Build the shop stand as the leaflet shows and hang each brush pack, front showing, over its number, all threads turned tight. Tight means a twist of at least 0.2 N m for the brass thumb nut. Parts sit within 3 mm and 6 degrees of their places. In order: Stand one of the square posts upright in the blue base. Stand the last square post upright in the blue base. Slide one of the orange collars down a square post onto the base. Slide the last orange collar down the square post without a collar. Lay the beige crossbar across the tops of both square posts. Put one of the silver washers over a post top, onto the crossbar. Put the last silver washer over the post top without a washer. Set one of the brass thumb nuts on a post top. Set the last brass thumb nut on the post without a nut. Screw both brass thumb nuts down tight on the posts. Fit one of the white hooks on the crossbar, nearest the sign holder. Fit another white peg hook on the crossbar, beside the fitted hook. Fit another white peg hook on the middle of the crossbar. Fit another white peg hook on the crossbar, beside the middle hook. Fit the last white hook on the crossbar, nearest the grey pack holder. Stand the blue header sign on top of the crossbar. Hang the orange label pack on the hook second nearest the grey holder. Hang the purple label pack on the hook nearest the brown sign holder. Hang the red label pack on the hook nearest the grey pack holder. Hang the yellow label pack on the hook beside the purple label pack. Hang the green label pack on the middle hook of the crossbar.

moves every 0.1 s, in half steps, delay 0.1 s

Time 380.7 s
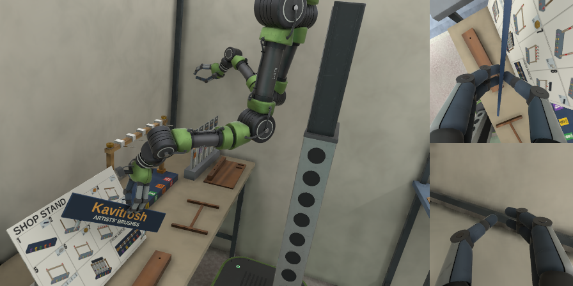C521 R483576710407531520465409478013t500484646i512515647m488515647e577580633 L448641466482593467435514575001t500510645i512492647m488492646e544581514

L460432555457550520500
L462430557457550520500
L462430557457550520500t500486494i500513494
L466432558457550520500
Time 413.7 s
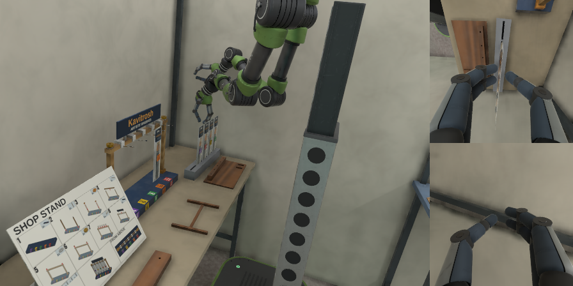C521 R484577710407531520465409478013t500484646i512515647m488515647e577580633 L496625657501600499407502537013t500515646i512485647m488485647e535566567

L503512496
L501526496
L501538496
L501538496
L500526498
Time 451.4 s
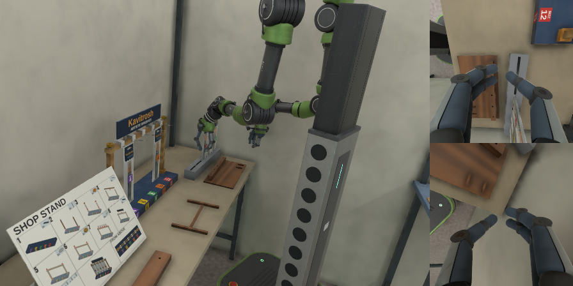C521 R571662684482591538478459588013t500484646i512515647m488515647e636581618 L501654631498598482409506541014t500516646i512485647m488486646e550581554

hold
hold
hold
hold
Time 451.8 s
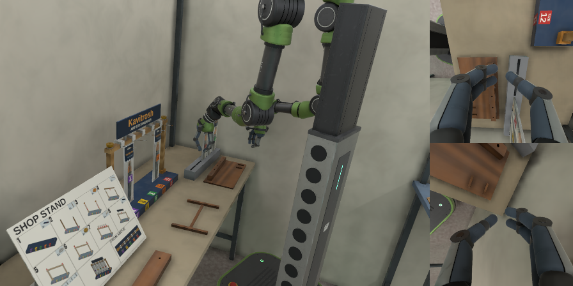C521 R570661682482591538478458588013t500484646i512515647m488515647e635581617 L501654629499598482409506541014t500516646i512485647m488486646e549581554

hold
hold
hold
hold
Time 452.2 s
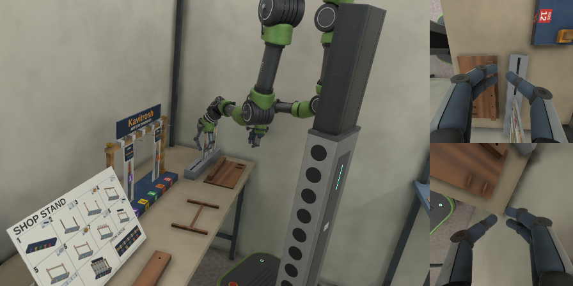C521 R571661683482591538478459588013t500484646i512515647m488515647e635581618 L501654630498598482409506541014t500516646i512485647m488486646e549581554

hold
L500484514502500500500
L500466530504498501500
L499442552506498501500
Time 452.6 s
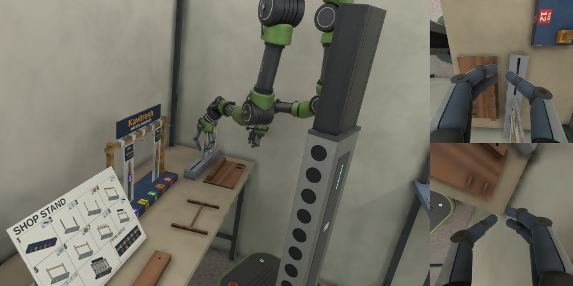C521 R571661683482591538478459588013t500484646i512515647m488515647e635581618 L501654630499598482409506541014t500516646i512485647m488486646e549581554

L499426566508496501500
L497408582510496499500
L497398593510494499500
L498394599512494500500
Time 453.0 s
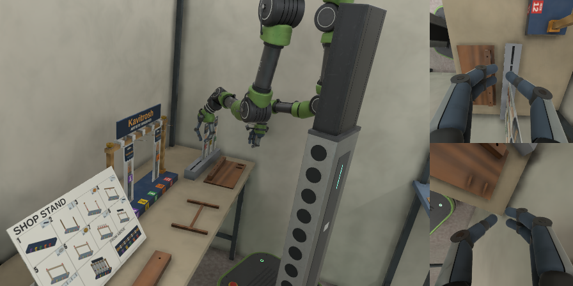C521 R571661683482591538478459588013t500484646i512515647m488515647e635581618 L500642641498599487408504539014t500516646i512485647m488486646e547580561

L500398601512496500500
L506416600512498498500
L513440597510498497500
L518466585510498497500
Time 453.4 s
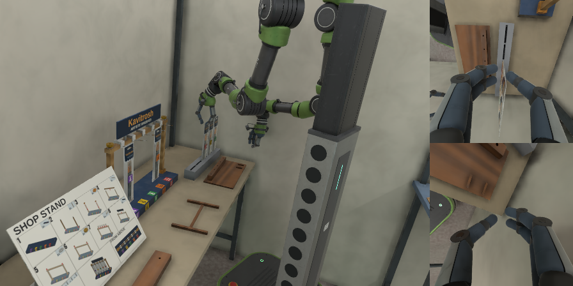C521 R571661683482591538478459588013t500484646i512515647m488515647e635581618 L500625659499600494407502537014t500516646i512485647m488486646e544576574

L518488571508498497500
L515510549
L510524530504500499500
L505524511
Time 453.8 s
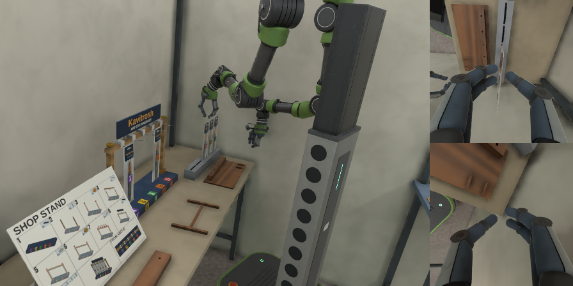C521 R571661683482591538478459588013t500484646i512515647m488515647e635581618 L503622672501600498407501536014t500516646i512485647m488486646e542572584

hold
hold
hold
hold
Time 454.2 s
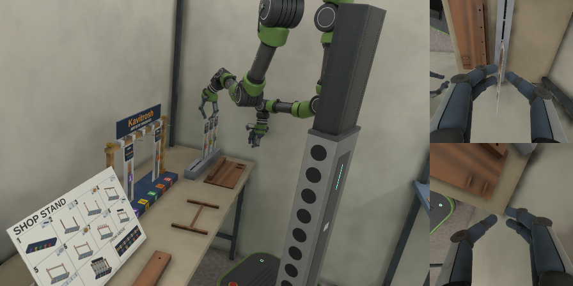C521 R571661683482591538478459588013t500484646i512515647m488515647e635581617 L503625674501600499407501536014t500516646i512485647m488486646e542571585

hold
L499514496
L497528495
L497540494500502498500
L499538496
